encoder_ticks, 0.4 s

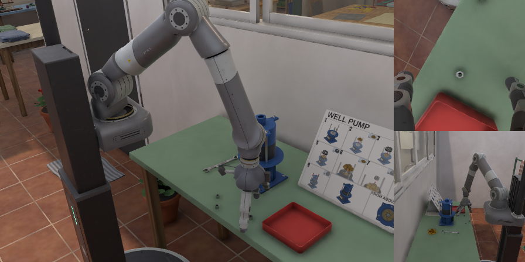R joints 57 47 1 113 -9 23 -97, 328 -399 46, -1 0 -100, 79 61 -1, 152, tips 0 -89 178, 30 120 161, 0 88 179, -30 120 161. Torso joints 839. Camera -330 -1245 891, 44 78 -45, 85 -53 -8
2692,2585,2057,3334,1950,2310,948,152,0,-89,178,30,120,161,0,88,179,-30,120,161,839

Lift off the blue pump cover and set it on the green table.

2675,2556,2042,3345,1976,2330,997,143,0,-82,176,30,125,157,0,80,178,-30,125,157,840
